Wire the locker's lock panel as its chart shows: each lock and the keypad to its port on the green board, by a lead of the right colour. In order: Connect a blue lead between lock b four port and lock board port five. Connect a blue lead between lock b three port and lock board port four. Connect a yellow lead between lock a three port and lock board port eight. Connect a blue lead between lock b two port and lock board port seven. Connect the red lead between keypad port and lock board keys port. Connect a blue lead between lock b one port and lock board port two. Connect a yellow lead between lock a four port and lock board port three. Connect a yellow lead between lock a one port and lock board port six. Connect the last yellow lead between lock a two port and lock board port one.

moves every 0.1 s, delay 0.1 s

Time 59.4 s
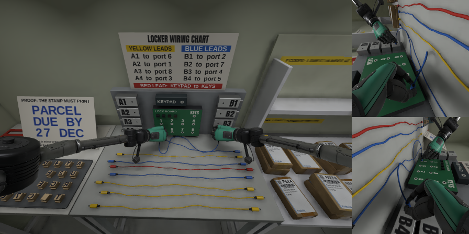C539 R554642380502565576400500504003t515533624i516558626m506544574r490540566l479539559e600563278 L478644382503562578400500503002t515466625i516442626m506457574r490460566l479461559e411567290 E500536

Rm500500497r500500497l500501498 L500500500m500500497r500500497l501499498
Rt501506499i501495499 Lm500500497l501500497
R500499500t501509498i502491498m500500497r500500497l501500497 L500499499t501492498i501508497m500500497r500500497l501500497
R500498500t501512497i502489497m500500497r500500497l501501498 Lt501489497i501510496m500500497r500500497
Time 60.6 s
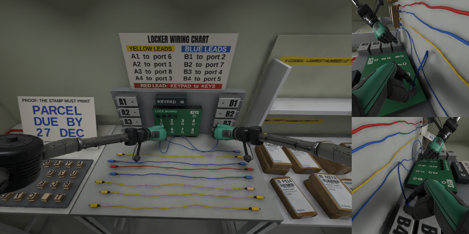C539 R553641382502565576400500503002t517533625i517556626m506544565r490541558l479541552e599563280 L478644384503562578400500503001t517466624i517443625m506456565r490459557l478459552e412567291 E500536

R501501507m500501499r499501499l500501499 L499500509m500499499r500499499
hold
R501501504 L499500504
R501501501r500502499 L499501502
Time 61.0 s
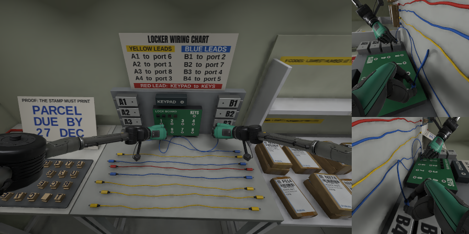C539 R553641383502565576400499503002t517533625i517556626m506545563r490542556l478542551e598563281 L478644385503562578400500503001t517466624i517443626m506455563r490458556l478459551e414566292 E500536

R501501498 L499501499
R501501496 L499500497
R500501495 L499500496
Rt500509497i500492497 Lt500493498i501508498r499499499
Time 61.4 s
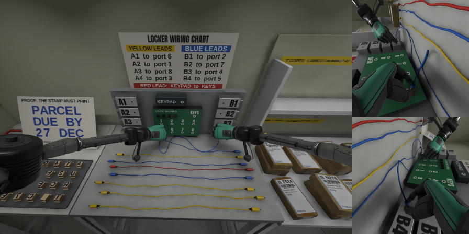C539 R554641381503564576400500504002t515533624i517556626m506545563r490543556l478542551e599562279 L478644383503562578400500503001t516465624i516442626m506455563r490458556l478459551e412566290 E500536

R500500496t501510497i501491497 L500500497t500494498i501507498m500500501r499499500
Rt502511497i502490497 Lt501493498i501508497
Rt502512496i502488496 Lt501492497i501510496
R500499499500500500500 Lt501490497i501511496m500500499
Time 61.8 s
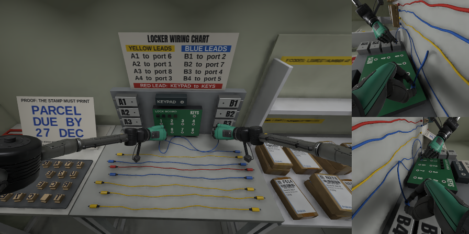C539 R554641381503564577400500504002t514534624i516557626m506545563r490543556l478542551e600562279 L478644383503562578400500503002t515466624i516442626m506455564r490457556l478459551e412567290 E500536

hold
Lr500500499
Lt502490497
hold
R500499499
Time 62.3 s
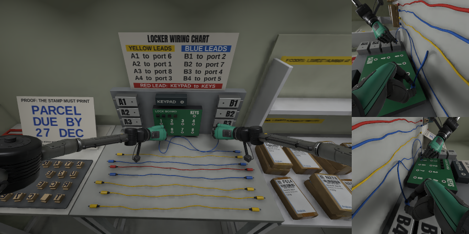C539 R554641381503564576400500504002t515534624i516557626m506545563r490543556l478542551e600562279 L478644383503562578400500503001t515465624i516442626m506455563r490457556l478459551e412567290 E500536

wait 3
Rt502507498i501492497
Rt500502500i500498500
Rt500499500i500501500
Rt500499500i500501500
Rt500498499i500502499
Rt500498500i500502500
Rt500494500i499508499m500500502r500499502l500499501
Rt500496500i499506499m500499506r500496504l501497503
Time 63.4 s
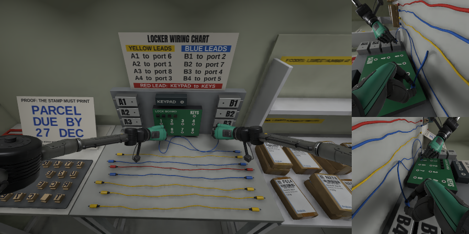C539 R554641381503564576400500504006t514532624i516559626m506545563r490543556l478542551e600562279 L478644383503562578400500503001t515465624i516442626m506455563r490457556l478459551e412567290 E500536

Rt500498500m500499504r500499505l500499504
Rt501501500i500501500m500499507r500499503l500499503
Rr500501505l500501504
R500500498m500500505l501499504
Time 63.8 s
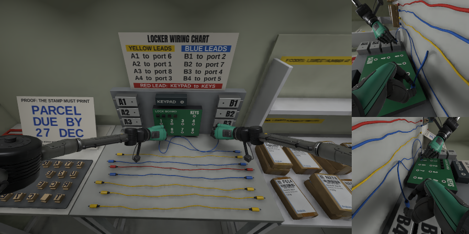C539 R554641381503564576400500504012t514528624i515565625m506544568r490541560l478540555e600562279 L478644383503562578400500503001t515465624i516442626m506455563r490457556l478459551e412567290 E500536

R500501496i500499500l501499504
Rm500500502r500500502
R500500498500499500500r500499501
Rr500499501
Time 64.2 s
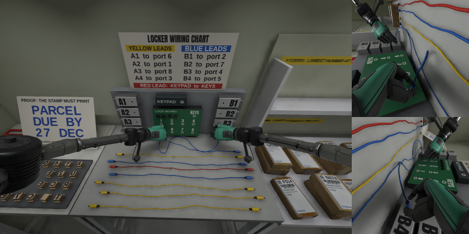C539 R554641380503564576400500504011t515529624i515565625m506544573r490541564l479539559e600563278 L478644383503562578400500503001t515465624i516442626m506455563r490457556l478459551e412567290 E500536

Rr500499501
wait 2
Rt500503500i500497500
Rt500504500i500496500
Rt500504500i500495500
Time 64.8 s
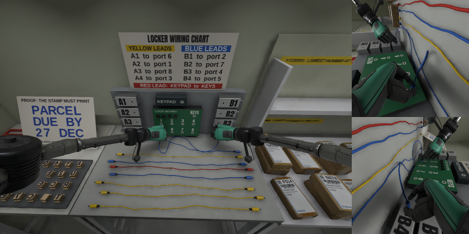C539 R554641380502565576400500503008t515530624i515564625m506544574r490540566l479539559e600563278 L478644383503562578400500503001t515465624i516442626m506455563r490457556l478459551e412567290 E500536

Rt500504500i501495500
Rt500504500i501495500 Lt503490497
Rt500499500i501495500
Rt500501499i500498499
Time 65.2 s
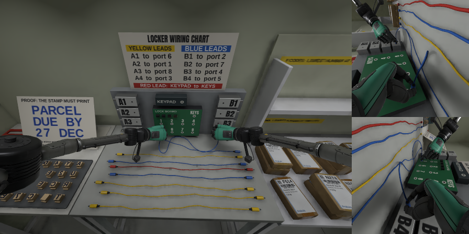C539 R554641380502565576400500503003t515533625i516559626m506544574r490540566l479539559e600563279 L478644383503562578400500503001t515465624i516442626m506455563r490457556l478459551e412567290 E500536

Rt500505498i500496498m500500498r500500498l500500499
Rm500500497r500500497l500500498
Rl500500497
Rm500500497r500500497
Rm500500497r500501498l501501498
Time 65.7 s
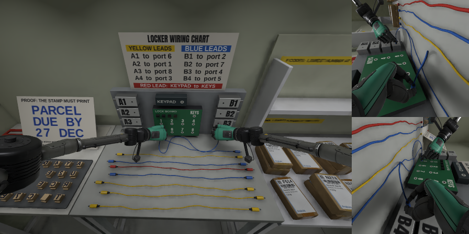C539 R554641380502565576400500503002t515534624i516558625m507544571r490540563l479539557e600563278 L478644383503562578400500503001t515465624i516442626m506455563r490457556l478459551e412567290 E500536

hold
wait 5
R499498499t501507499i501494499m500500499r500500499l500500499
Rt501511497i501490497m500500497r500501497l500500498
hold
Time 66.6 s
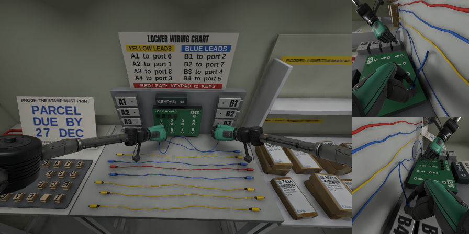C539 R554641380502565576400500503002t515534624i516558625m507544569r490541561l479540555e600563278 L478644383503562578400500503001t515465624i516442626m506455563r490457556l478459551e412567290 E500536

R500499501t501511497m500500497r499500497l500500498
R500499503i502490497m500500497r499501497l500501498
R500499504
R501499505m500501498
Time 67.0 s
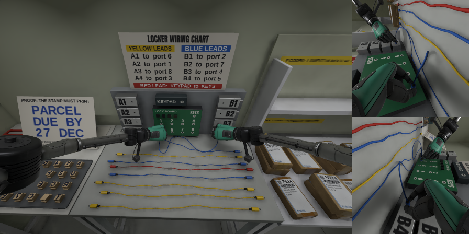C539 R553641381502565576400500503001t516535624i516557625m507544565r490541558l479540553e600562279 L478644383503562579400500503001t515465624i516442626m506455563r490457556l478459551e412567290 E500536

R501498506i501490496r500501499l500501499 L500500498500500500500
R501498507
R501499507
R501499506
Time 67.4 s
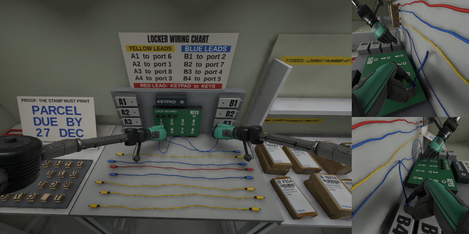C539 R554641382502565576400500503002t517535624i516557625m507545563r490543556l478542551e599562280 L478644383502562579400500503001t515465624i516442626m506455563r490457556l478459551e412567290 E500536

R501499506
R501499505t497510497
R501499502
R501499499
